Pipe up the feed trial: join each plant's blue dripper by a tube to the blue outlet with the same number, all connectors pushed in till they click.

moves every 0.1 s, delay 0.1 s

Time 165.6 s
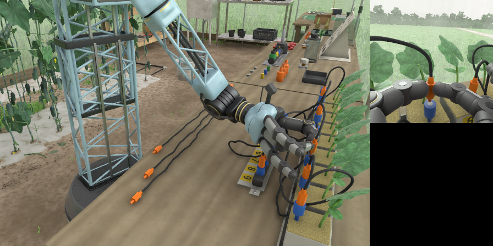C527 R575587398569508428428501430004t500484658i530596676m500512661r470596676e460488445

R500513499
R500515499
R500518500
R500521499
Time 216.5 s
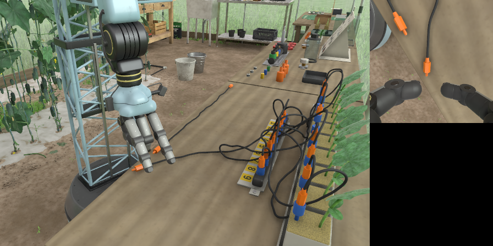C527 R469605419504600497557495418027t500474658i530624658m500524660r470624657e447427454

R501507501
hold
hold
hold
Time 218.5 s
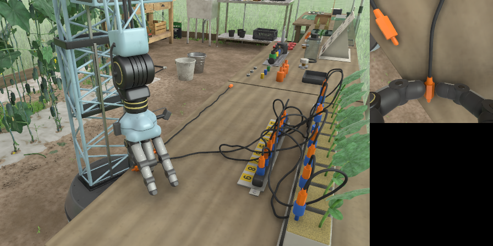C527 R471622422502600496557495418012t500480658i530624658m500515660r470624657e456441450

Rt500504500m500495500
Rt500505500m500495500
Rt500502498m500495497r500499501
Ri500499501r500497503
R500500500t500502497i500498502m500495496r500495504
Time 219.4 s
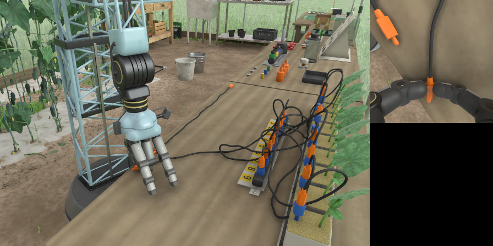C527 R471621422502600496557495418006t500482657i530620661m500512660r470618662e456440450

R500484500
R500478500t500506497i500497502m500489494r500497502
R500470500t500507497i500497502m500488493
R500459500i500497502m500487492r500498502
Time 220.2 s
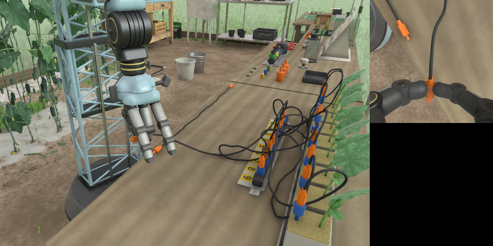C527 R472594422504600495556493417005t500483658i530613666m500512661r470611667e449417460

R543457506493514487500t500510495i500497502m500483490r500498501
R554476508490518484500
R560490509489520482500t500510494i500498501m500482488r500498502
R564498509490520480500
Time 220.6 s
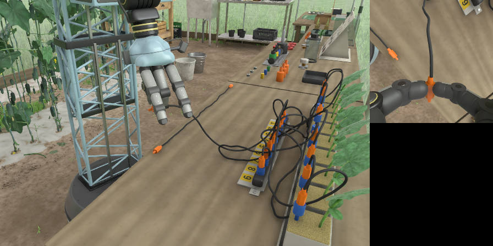C527 R487576424517597483538477410005t500483658i530610668m500512661r470609668e450402471

R562499509490519479500t500511494i500498501m500480487r500498502e522511497
R561500509491519477500e520518492
R563500509492518476500t500512493i500498502m500479485
R564501510493517475500
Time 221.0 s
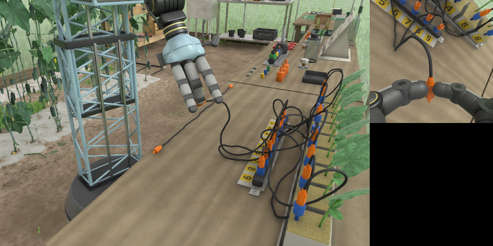C527 R514574427536585462502459409005t500483658i530608669m500512661r470608670e460405471

R563500509493516474500t500513493i500497502m500478484r500499500
R563500509494515473500
R564501509495513472500t500513492m500476483r500498501
R565501509495512471500t500514492i500498501r500497502
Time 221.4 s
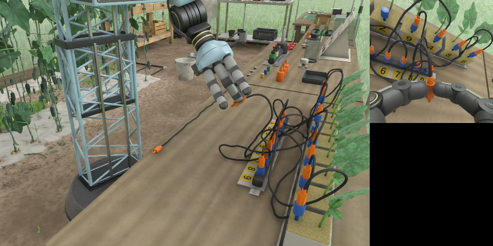C527 R541574431552565445466457416005t500483658i530605671m500512661r470607670e467419464

R564501508496510471500m500475482r500496502
R564501508496508470500
R562502508496506470500t500515491i500498501m500474480r500497501
R560504508497505471500
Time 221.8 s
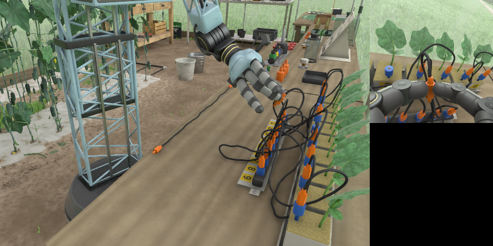C527 R568573434564539434439473425005t500483658i530603672m500512661r470603672e475443456

R557506508497503472500t500516490i500497501m500472479r500498501
R545515506498502477500
R529526504498501484500i500498501m500471478r500498501
R514529502
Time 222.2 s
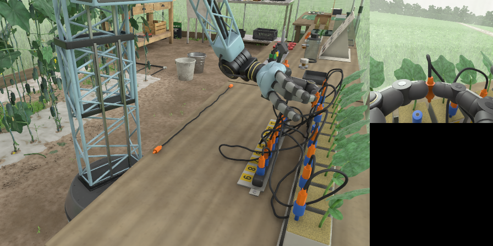C527 R590575437569512429429495430005t500483658i530600673m500512661r470600673e485471456

R505526501499500497500t500519488i500498501m500470478r500498501
R501517501
R499509501t500520487i500497501m500469476r500498501
hold
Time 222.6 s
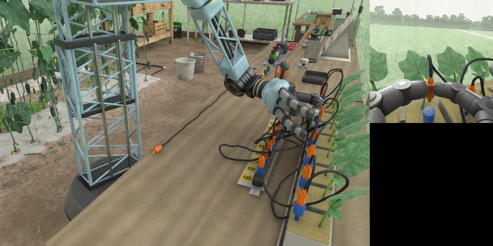C527 R594584437570506429428499430005t500484658i530599674m500512661r470598674e489484457

R499501500t500520487i500498501m500467475r500498501
hold
hold
R499501500500500499500t500521486i500498501r500499501
hold
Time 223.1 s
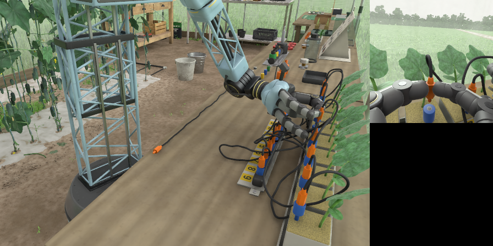C527 R594585437570507429429499430004t500484658i530596675m500512662r470595676e489484457

R499504500
R499506500
R499507501
R500506501
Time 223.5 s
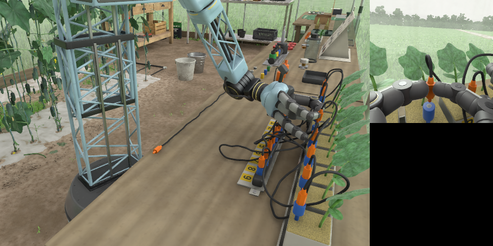C527 R594586437570506429429499430004t500484658i530595676m500512662r470594677e489485457

R500506501
R499507500
R499510500
R499512500
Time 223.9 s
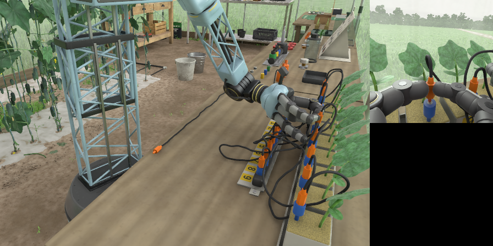C527 R594588437570507429429499430004t500484658i530595676m500512662r470594677e489487458

R499514500
R499517500
R499520500
R499523500
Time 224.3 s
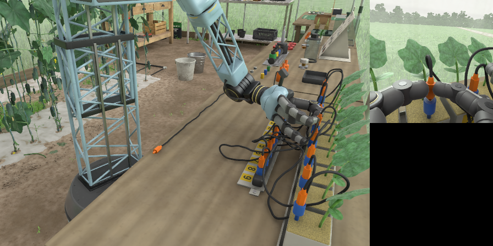C527 R594590437570508429429500430004t500484658i530595676m500512662r470593677e489488458

hold
hold
R499520500
hold
R499516500
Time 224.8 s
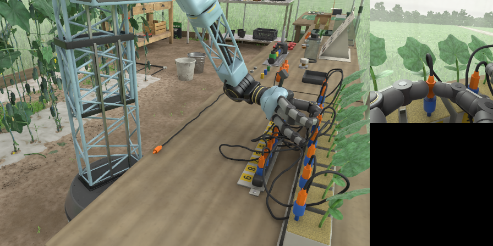C527 R594591437570510429429500430004t500484658i530595676m500512662r470593677e489488458

R499509500
R499503500t500519487i500501500m500468476r500503498
R499501500t500511492i500512494m500480485r500513493
Rt500499498i500520489m500499495r500517491
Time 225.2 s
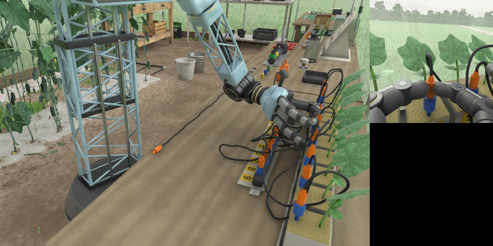C527 R594591438570510429429500429004t500484658i530596676m500512662r470594677e489487458

R500501500t500493500m500509498r500526483
Rt500492501i500516489m500510499r500524482
R499501500t500492501i500513490m500510501r500520484
R499499499m500504501r500516485
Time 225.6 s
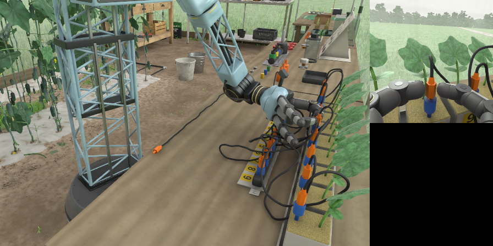C527 R594590438570508429429500429018t500478658i530618663m500520660r470619662e489488458

R501495498m500500501r500512489
R502492497m500499500
R504493495t500501500
R503495495t500502500r500502498
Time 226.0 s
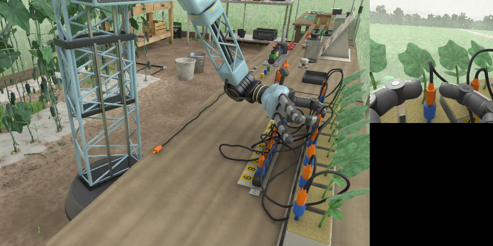C527 R595588437570507429429500429024t500474658i530624658m500522660r470630652e489487458

R502498497r500501499
Rr500500501
Rr500498502
Rm500499500r500496504
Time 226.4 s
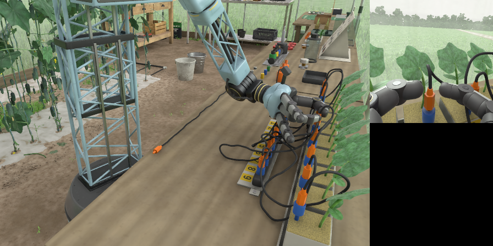C527 R596587436570506429429500430022t500476658i530624658m500521660r470631651e489486458

Rt500504500m500495500r500495505
Rt500505500r500498502
Rm500495500
Rt500504500m500495500
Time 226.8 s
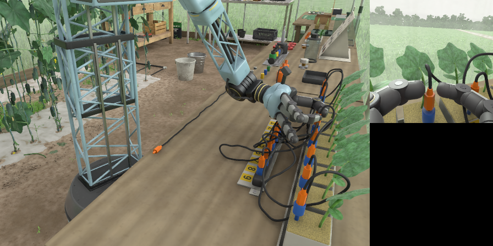C527 R596587436570506429429500430014t500480658i530624658m500517660r470624657e489486458

Rt500500499m500495500
Rt500498500m500495500
Rt500501499m500497498
Rt500510495i500498501m500486491r500497502
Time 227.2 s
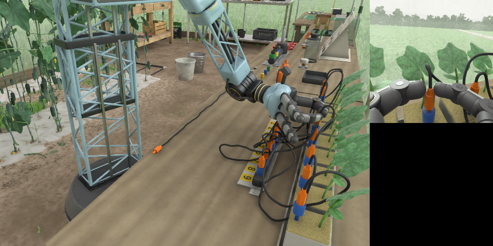C527 R596587436570506429429500430009t500480658i530624658m500513660r470624657e489486458

Rt500518490i500495505m500476483r500494505
Rt500520488i500492507m500472480r500491507
Ri500492506r500493506
Rt500518490i500492506r500495504
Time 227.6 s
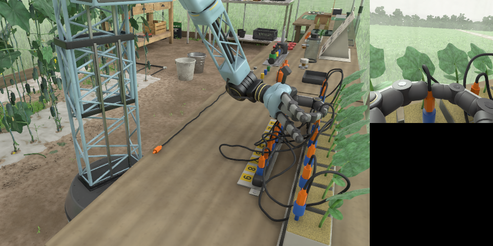C527 R596587436570506429429500430001t500484656i530617664m500509657r470613667e489486458

Ri500493505r500497502
Ri500493504m500474482
hold
Ri500495503
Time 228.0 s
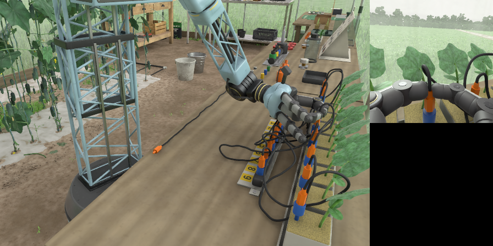C527 R596587436570506429429500430001t500485656i530607671m500509657r470608670e489486458

Ri500493504m500473482r500501500
R500503500
R500504500
R499506500t500518489i500498501r500498501
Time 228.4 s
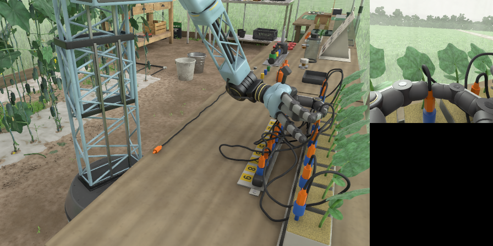C527 R596587436570506429429500430001t500485656i530600674m500509658r470608670e489486458

R499508500i500498501r500496503
R499509500
R499511500
R499512500i500499500r500501499
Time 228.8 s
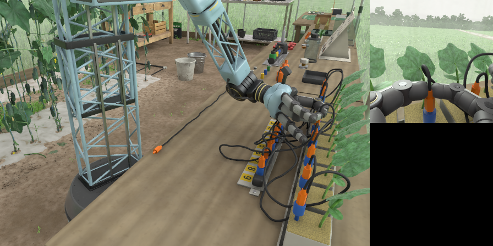C527 R596587436570506429429500430001t500485656i530598675m500509658r470606671e490487458

R498513500
R498514500i500499500
R498516500i500497501
R499514500
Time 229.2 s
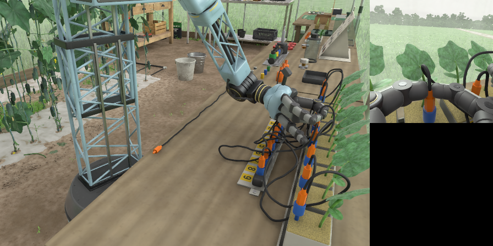C527 R596588435570507429428500430001t500485656i530597675m500509657r470604673e490487458

R498514501
hold
hold
R499508500t500517490i500501499m500475483
R500502500t500508495i500512494m500487491r500506496
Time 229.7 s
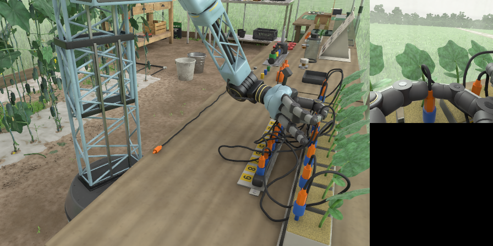C527 R596588435570508429428500430001t500485656i530595676m500509658r470604673e490487458

R500501500t500496500i500523487m500505500r500513491
Rt500490502i500521487m500515503r500519486
Rt500489502i500516489m500516503r500518486
R498500501t500489502i500511491r500512489
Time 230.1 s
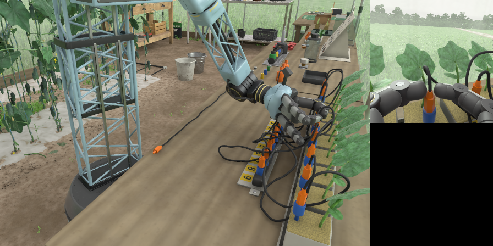C527 R596588435570507429429500430014t500480657i530616664m500517659r470617664e490487458

R492496509t500491502i500507494m500504501r500509491
R483490519501500501500r500508492
R472484530506500506500t500500501m500499500r500507492
R464480537512500511500t500503500r500503497
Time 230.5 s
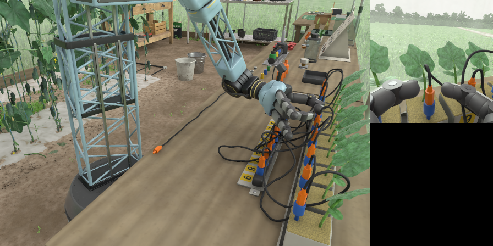C527 R591585440570510429429500430031t500470659i530624657m500525660r470625657e488484457

R460479542517501516500r500500499
R459480545519501518500t500502499r500500499
R463484551521502519500
R469490556522503518500r500503497
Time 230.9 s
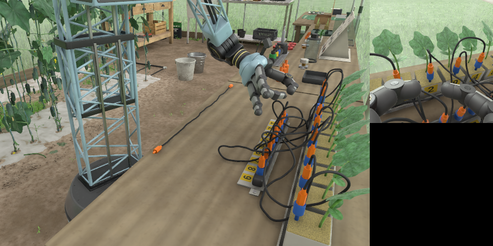C527 R575578458564541434428500430027t500473658i530625657m500524660r470621660e480462454

R481497562521506516500r500503497
R490502565520509514500r500503497
R495506567519511512500
R495507566518512511500r500503497
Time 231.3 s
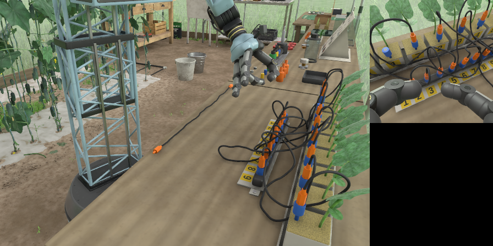C527 R567578483546570445421504438027t500474658i530625657m500524660r470619662e481448458

R495508566517513510500r500506495
R496508566517514510500e528513514
R496508567516515509500r500507493e527520512
R495508566515516508500r500503497e527525512
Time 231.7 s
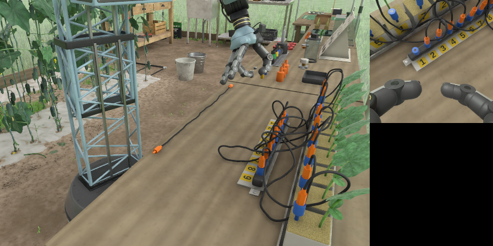C527 R564581510526586456410505456027t500474658i530625657m500524660r470623659e493450464

R495509566515518507500r500502498
R495509566514519506500
R495509566513519505500r500504496
R495509566512520504500e525532516
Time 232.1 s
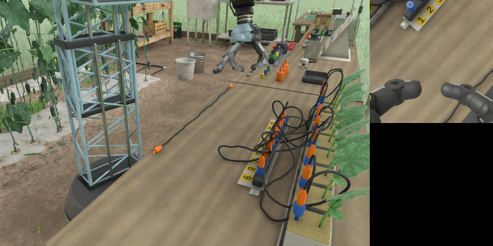C527 R561585537509595470402503481027t500474658i530625657m500524660r470622659e504461470

R495509566512521504500e523534516
R495509565512521503500r500503497e521534517
R494509564511521501500e518534516
R494510564511522500500
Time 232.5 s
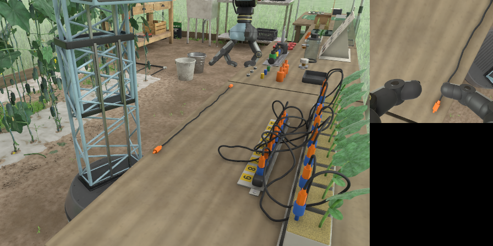C527 R559589565498599485401499511027t500474658i530625657m500524660r470621660e515474478

R494516562511522500500r500503497
R494523557510520500500
R495533542507515500500e509540515
R497538525505509499500r500503497e503538510
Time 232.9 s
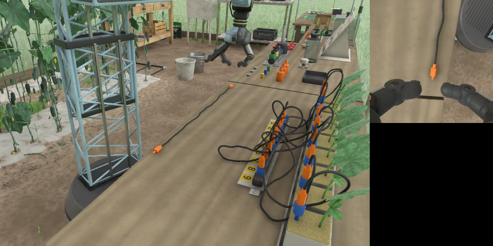C527 R556597589495600499408496540027t500474658i530625657m500524660r470620661e522488486

R499537511503504499500e500530506
R499529504e499521504
R500516500r500503497
R500505499
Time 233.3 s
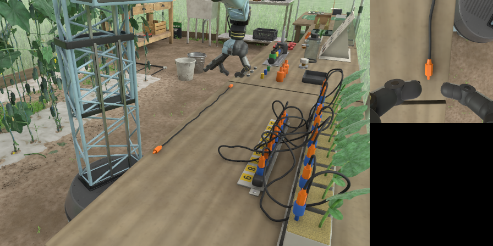C527 R556610594495600502411495545027t500474658i530625657m500524660r470619662e523501490

R500500499r500503497
Rr500507494
R500501500
R498507497r500508493
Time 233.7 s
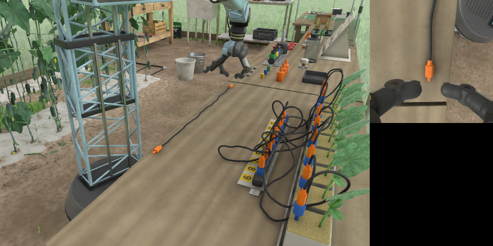C527 R556611594496600503411495545027t500474658i530625657m500524660r470620661e523501490

R497513495500501500500r500503497
R496517493
R496518494
R497516496
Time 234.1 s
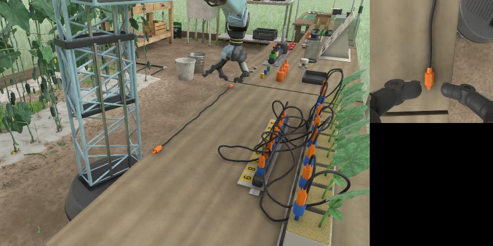C527 R555616592495600503411495546027t500474658i530625657m500524660r470624657e522504489

R499513498t500501500m500498500
R500509499t500505500m500495500
R500507500m500495500
Rm500495500
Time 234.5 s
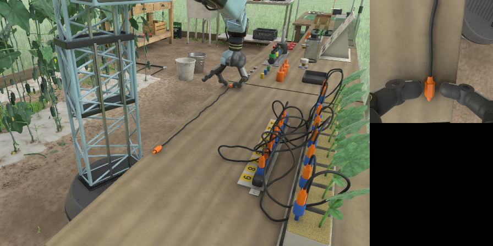C527 R554621591496600503411495546022t500476658i530625657m500521660r470625657e521507489

Rt500503500m500495500
Rt500503500m500495500
Rt500503500m500495500
Rt500504500m500495500
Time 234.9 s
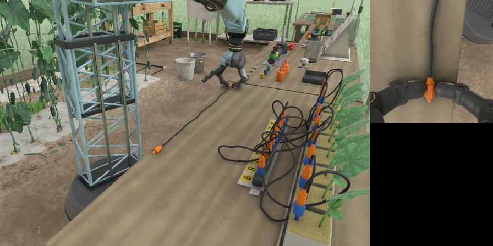C527 R554622591496600503411495546012t500480658i530625657m500515660r470625657e521507490

Rt500504500m500495500
Rt500504500m500498500
Rt500502498i500498502m500495497r500498502
Rt500503498i500496504m500493496r500496504
Ri500495504r500495504
